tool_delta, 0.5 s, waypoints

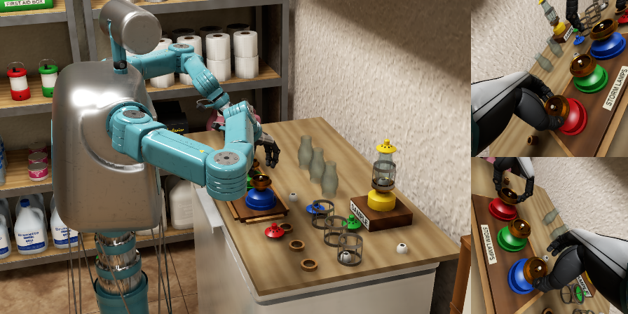R 55 807 1589, 0 100 0, 67 0 75, 66, tips 15 6 124, 21 87 125, 4 87 125. L -7 834 1817, -1 100 -2, -99 0 15, 44, tips 15 -16 124, 21 -75 125, 4 -74 125. Base. Camera 957, -1 44 90, 100 2 0

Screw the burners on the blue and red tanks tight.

R500500500500500480499t500500500i500500500m500500500 L500500501500500500485t502473494i499517496m500509498 B500500500
